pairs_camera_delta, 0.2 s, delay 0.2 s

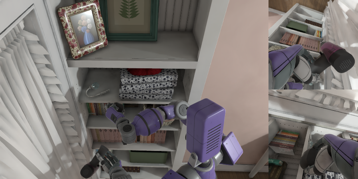R -94 101 1106, 18 -38 91, -94 -35 4, 53, tips 17 11 124, 24 80 126, 7 79 125, -10 43 56. L -154 304 938, -70 -53 48, -32 -37 -87, 36, tips 15 -23 124, 21 -74 125, 4 -73 126, -12 -76 122. Camera 2285, -1 -74 -68

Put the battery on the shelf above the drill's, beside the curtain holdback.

R: position x=-5 y=-17 z=-4 rotation rx=+15.2 ry=+3.8 rz=-8.6 grip=-15 thumb thumb_x=+3 thumb_y=+47 thumb_z=-16 index index_x=-2 index_y=-26 index_z=-5 middle middle_x=-1 middle_y=-24 middle_z=-8 ring ring_x=+0 ring_y=+0 ring_z=+0 | L: position x=+1 y=-1 z=-1 rotation rx=-0.3 ry=-0.4 rz=+0.4 grip=-15 thumb thumb_x=-6 thumb_y=-41 thumb_z=-18 index index_x=+0 index_y=+28 index_z=-9 middle middle_x=+0 middle_y=+16 middle_z=-5 ring ring_x=+0 ring_y=+6 ring_z=-1
